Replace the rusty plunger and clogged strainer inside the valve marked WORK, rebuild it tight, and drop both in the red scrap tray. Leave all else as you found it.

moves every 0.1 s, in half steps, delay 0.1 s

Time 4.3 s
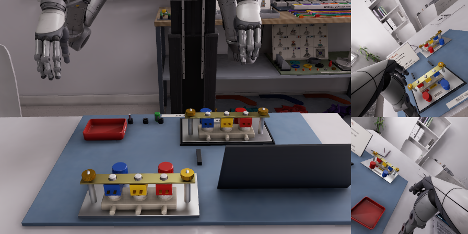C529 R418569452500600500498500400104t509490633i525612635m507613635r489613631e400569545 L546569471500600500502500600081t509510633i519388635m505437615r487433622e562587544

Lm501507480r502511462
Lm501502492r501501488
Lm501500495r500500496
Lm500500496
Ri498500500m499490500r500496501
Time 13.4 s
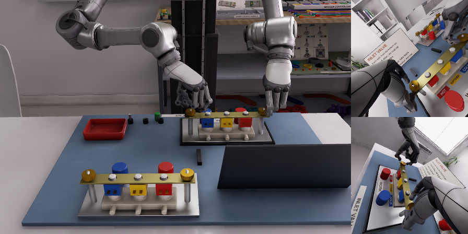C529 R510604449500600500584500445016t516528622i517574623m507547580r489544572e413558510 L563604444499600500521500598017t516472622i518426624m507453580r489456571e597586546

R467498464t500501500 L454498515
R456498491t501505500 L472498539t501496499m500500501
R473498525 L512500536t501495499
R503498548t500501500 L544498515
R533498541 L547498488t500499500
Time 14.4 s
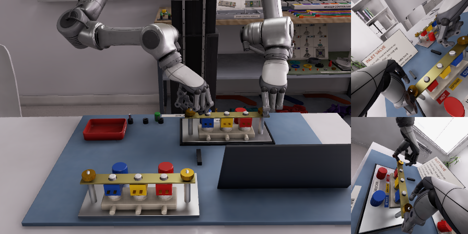C529 R508604444500600500584500445021t515523623i517573623m507547580r489544572e415556508 L558604444499600500521500598021t515477623i518426624m507453580r489456572e595586543

R473498525t501504500 L512500536t501495500
R506498549t500501500 L545498517t500498500
R533498541 L547498488
R546502514i501493499 L529500465
R528500478i501493499 L490498468t500501500i500504499
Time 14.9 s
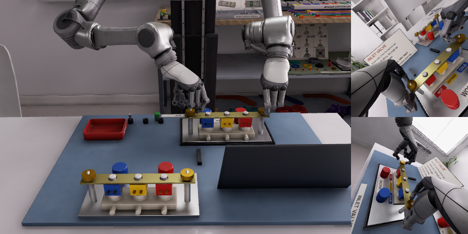C529 R507604450500600500584500445017t516528622i517576624m507547580r489544572e412557511 L563604447500600500521500598017t516472622i517425624m507453580r489456572e597587548

R495498455i500498500 L456498487
R467498464i500501500 L453498516
R456500491i500501500 L472498539t501495499
R471500526t501504499 L512500536t501495499
R504496550t500501500 L544498515t500498500i500500499
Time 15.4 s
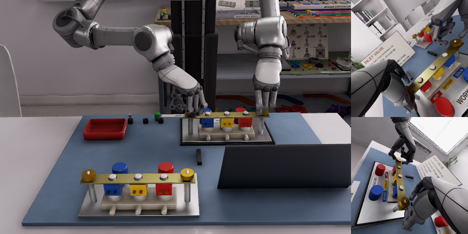C529 R504604444500600500584500445017t516527622i518574623m507547580r489544572e413555508 L556604448500600500521500598017t516473622i517426624m507453580r489456572e593587546

R533498541 L547498488
R546500514i501492498 L528500468t500501500i500504499
R528500478i501493499 L490498469i500504500
R495498455i500498500 L456498487i500501500
R467498464i500500501 L452498514
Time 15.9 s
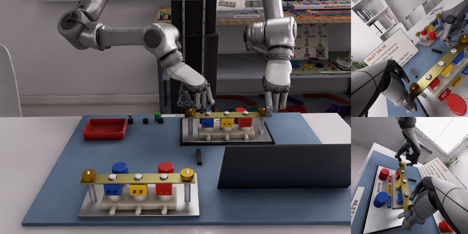C529 R510604447500600500584500445020t515524623i518573623m507547580r489544572e415558509 L561604443499600500521500598018t516474622i517426624m507453580r489456572e596586544

R456498491i500501500 L471498537t501496500
R473498525t501503499 L512500536t501495499
R506498549t500501500 L545498517t500498500
R533498541 L547498488
R546502514i501492498 L528500466t500501500
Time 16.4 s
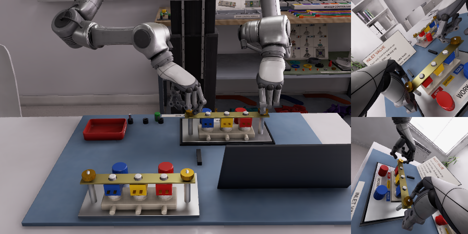C529 R505603449501600500584499445020t516528622i516581625m507547580r489544572e411556511 L561603448500600499521501598018t516472622i517422624m507453580r489456572e595587548

R528500478i501493499 L490498468i500504499
R496498456i500498500 L457498489i500501500
R467496464i500501500 L453498516
R456498491i500501500e469480503 L472498539t501496499
R473500523 L511500534t501495499
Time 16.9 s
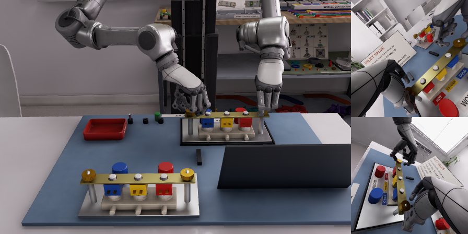C529 R506604443500600500584500445018t516526623i517574623m507547580r489544572e414556508 L556604446500600500521500598019t516475622i517426623m507453580r489456572e593587544

R505498547 L544498515t500498500
R533498541 L547498488
R546500514 L528500468
R528498478i501493499 L490498469t500501500i500504499
R496498456i500498500 L456498487i500501500
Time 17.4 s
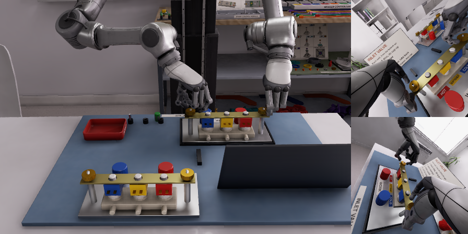C529 R510604449500600500584500445017t516528623i517574624m507547580r489544572e413557510 L563604444499600500521500598016t516472622i517426624m507453580r489456572e597586546

R467498464i500499500 L452498514
R456498491i500501500 L471500537t501496500
R471500524t501504499 L512500536t501495500
R503498548t500501500 L545498517t500498500
R533498541 L547498488
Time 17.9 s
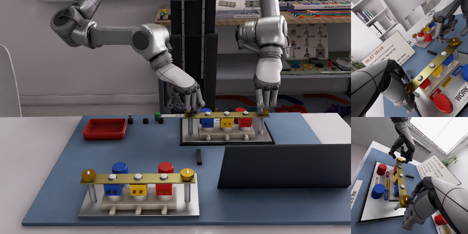C529 R503604446500600500584500445018t516528622i517578625m507547580r489544572e411555510 L558604449499600499521501598017t516472622i517424624m507453580r489456572e594587548

R546500514t500499500i501492498 L528500468
R528498478i501493498 L490498469t500501500i500504499
R496498456i500498500 L456498487i500501500
R467500464i500501500 L452496514
R456500491t501506499i500501500 L473498536t501496499
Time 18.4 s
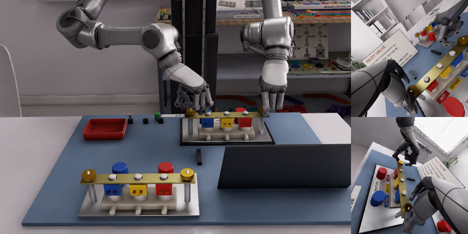C529 R508604444500600500584500445021t515523623i517573624m507547580r489544572e415556508 L558604444499600500521500598022t515477623i517426624m507453580r489456572e595586543

R473498525 L512500536t501495499
R506496549t500501500 L545498517t500498500
R522498547i500499500 L549498500
R519500531 L535500497
Ri501491498 Li501505498
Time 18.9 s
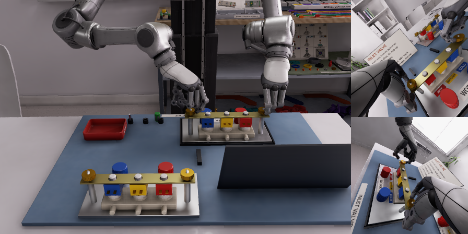C529 R506604450500600500584500445019t516528622i517579625m507547580r489544572e411557511 L563604448500600500521500598018t516472622i517423625m507453580r489456572e597587548

Li501503499
Ri501495499 Li500503499
Li500503499
R502500499 L497498499
R515500490 L493496481
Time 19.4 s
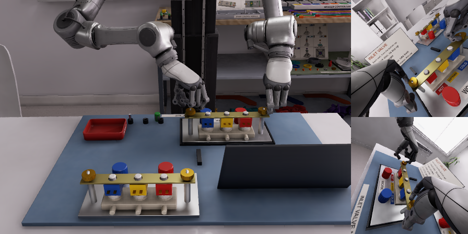C529 R507604451500600500584500446017t516528622i518573624m507547580r489544572e411557512 L564604448499600500521500598016t516472622i517426624m507453580r489456572e598587548

R526500477 L485496467
R510498460i499501500 L467498476
R483498455i499503501 L453500501i500499500
R462496478 L462498530
R461498509t501505499 L490498540499500498500t501494499
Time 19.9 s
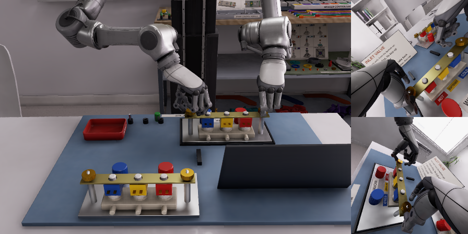C529 R507604443500600500584500445019t515525623i518573624m507547580r489544572e415555508 L557603445499600500521500598020t515477623i518427623m507453580r489456572e594586543

R487498539i500501500 L528498528
R519496549 L550498502
R541500529 L542500475t500501500
R542500497t500499500i502491497 L510500466t500501500
R512498465i501496499 L472498477
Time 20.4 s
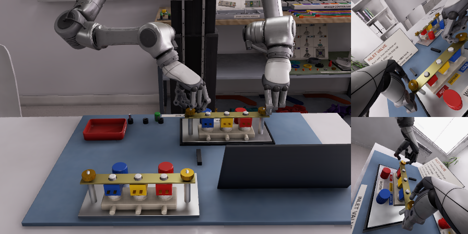C529 R508604449500600500584500445017t516528622i517575624m507547580r489544572e412557511 L563604445500600500521500598016t516472622i518426623m507453580r489456572e597586547

R481498456i500499500 L449498500
R458500475t501504500 L460498528
R461500509t501506500 L490498540t501494499
R487498539t501502500i500501500 L530498527
R519496549 L551498504t500499500
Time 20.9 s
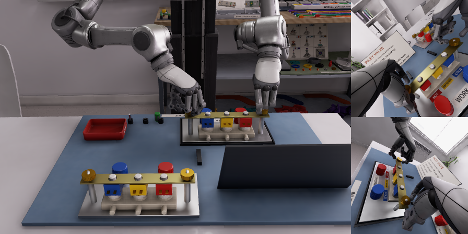C529 R503604445500600500584500445017t516528622i517575624m507547580r489544572e412555509 L557603448500600500521500598017t516473622i518426623m507453580r489456572e593587547

R543500528i501496499 L542500475
R542500497i501491498 L512500463
R512498465 L472498477i500502500
R481498456i500499500 L449498500
R458498475i500501500 L460498528
